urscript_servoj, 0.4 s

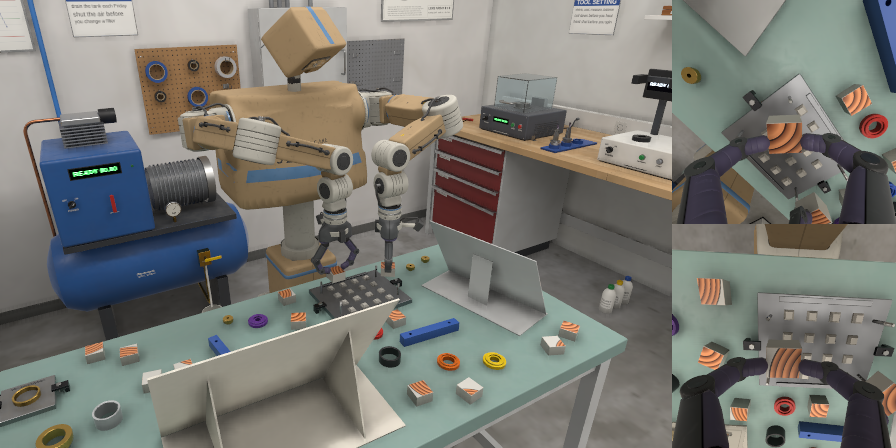R joints 98 -6 -110 97 -69 5 102, 311 -36 97, 0 0 -100, 0 100 0, 31, tips 0 -25 130, 0 23 131. L joints 97 6 -111 96 -69 5 -34, 356 99 97, 0 0 -100, 83 -56 0, 31, tips 0 25 131, 0 -23 131. Torso joints 613. Base. Camera 1265 -557 728, -80 44 -41, 49 87 -1
servoj([1.7041, -0.0985, -1.9183, 1.6944, -1.1973, 0.0842, 1.7832]) # right
rq_move(192) # right
set_thumb([0.000, -0.025, 0.130]) # right
set_index([0.000, 0.023, 0.131]) # right
servoj([1.6983, 0.1012, -1.9370, 1.6841, -1.2074, 0.0799, -0.5946]) # left
rq_move(192) # left
set_thumb([0.000, 0.025, 0.131]) # left
set_index([0.000, -0.023, 0.131]) # left
set_torso([0.613])
set_base([0.000, 0.000, 0.0000])

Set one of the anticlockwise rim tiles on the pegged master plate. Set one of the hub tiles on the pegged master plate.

servoj([1.6537, -0.1254, -1.9495, 1.6566, -1.1763, 0.0454, 1.7731]) # right
rq_move(221) # right
set_thumb([0.000, -0.017, 0.126]) # right
set_index([0.000, 0.012, 0.126]) # right
rq_move(222) # left
set_thumb([0.000, 0.017, 0.127]) # left
set_index([0.000, -0.011, 0.125]) # left
